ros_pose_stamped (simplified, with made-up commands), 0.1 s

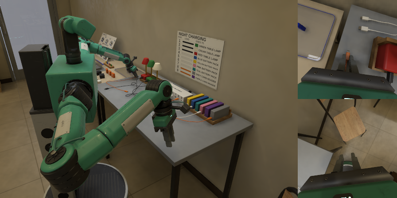R 427 -484 217, 21 -14 -97, -57 -82 0, 25. L 464 754 15, 43 24 -87, 48 -88 -1, 12. Base. Camera 221 -1109 723, 17 88 -45, 98 -19 1
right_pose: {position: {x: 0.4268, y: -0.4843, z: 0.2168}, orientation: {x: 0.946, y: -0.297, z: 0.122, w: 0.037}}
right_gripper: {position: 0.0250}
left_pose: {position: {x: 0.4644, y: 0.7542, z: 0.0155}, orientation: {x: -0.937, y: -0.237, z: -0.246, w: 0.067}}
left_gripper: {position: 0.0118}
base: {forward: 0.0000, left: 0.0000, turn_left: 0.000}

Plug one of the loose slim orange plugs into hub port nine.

right_pose: {position: {x: 0.4269, y: -0.4842, z: 0.2168}, orientation: {x: 0.946, y: -0.297, z: 0.122, w: 0.037}}
left_pose: {position: {x: 0.4619, y: 0.7534, z: 0.0252}, orientation: {x: -0.939, y: -0.233, z: -0.246, w: 0.066}}
left_gripper: {position: 0.0000}
